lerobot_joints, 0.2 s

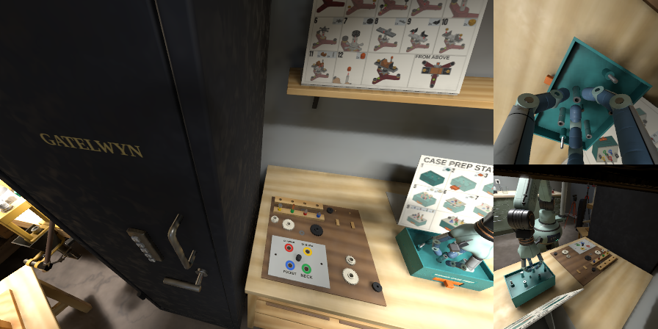R joints 39 38 88 6 49 -40, 433 -352 958, 1 1 -100, 100 -5 1, 22, tips 0 -19 146, 16 10 147, -16 9 146. Torso joints 305. Base. Camera 53 227 1567, 74 15 -65, 20 -98 0
{"j1.pos": 39.0, "j2.pos": 37.9, "j3.pos": 88.1, "j4.pos": 5.9, "j5.pos": 49.4, "j6.pos": -40.1, "grip.pos": 15, "thumb_x.pos": 0.0, "thumb_y.pos": -18.9, "thumb_z.pos": 146.1, "index_x.pos": 16.4, "index_y.pos": 9.5, "index_z.pos": 146.8, "middle_x.pos": -16.3, "middle_y.pos": 9.2, "middle_z.pos": 146.2, "t1.pos": 305.2, "forward.pos": 0.0, "left.pos": 0.0, "turn_left.pos": 0.0}

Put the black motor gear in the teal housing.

{"j1.pos": 39.2, "j2.pos": 36.1, "j3.pos": 87.5, "j4.pos": 5.7, "j5.pos": 51.8, "j6.pos": -39.9, "grip.pos": 15, "thumb_x.pos": 0.0, "thumb_y.pos": -19.0, "thumb_z.pos": 146.1, "index_x.pos": 16.2, "index_y.pos": 9.2, "index_z.pos": 146.9, "middle_x.pos": -16.4, "middle_y.pos": 9.4, "middle_z.pos": 146.1, "t1.pos": 305.2, "forward.pos": 0.0, "left.pos": 0.0, "turn_left.pos": 0.0}
